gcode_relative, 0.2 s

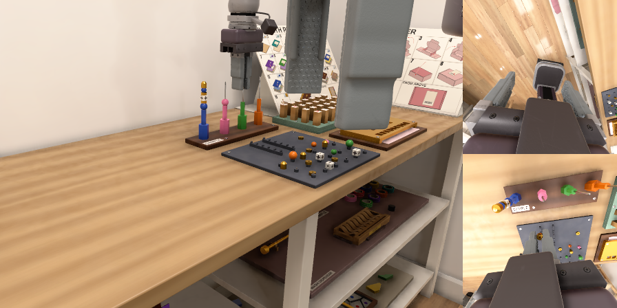R 407 -483 141, 0 0 -100, -77 -64 0, 13. L 470 197 254, 0 0 -100, 0 -100 0, 94. Base. Camera 576 457 303, -15 -93 -33, -99 15 3

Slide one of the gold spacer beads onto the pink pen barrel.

T1 G91 G1 X13.2 Y-31.8 Z19.0 A0.0 B0.0 C0.0 S9.8
